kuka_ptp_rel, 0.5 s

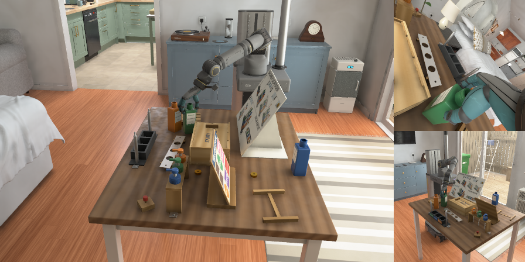R joints -4 68 -58 72 45 32 18, 559 -348 116, 0 0 -100, 41 -91 0, 47, tips 13 9 104, 17 68 105, 4 68 105. Torso joints 577. Base. Camera 1919 -211 692, -89 -7 -44, -8 100 1

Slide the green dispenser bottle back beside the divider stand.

PTP_REL {A1 -8.62, A2 -4.75, A3 -1.19, A4 13.21, A5 2.51, A6 -4.60, A7 -3.13}
GRIP(32.1)
